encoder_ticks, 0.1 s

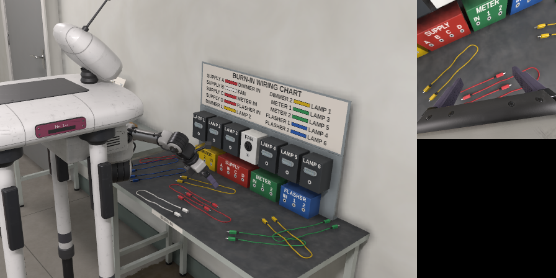R joints -76 91 86 145 -61 -72 -62, 658 -7 114, 60 -11 -79, -19 -98 0, 110. Torso joints 593. Camera -460 -1277 922, 62 70 -35, 76 -65 4
1182,3078,3030,3694,1359,1224,1340,110,593

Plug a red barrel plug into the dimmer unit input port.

1181,3083,3032,3692,1341,1203,1326,110,593
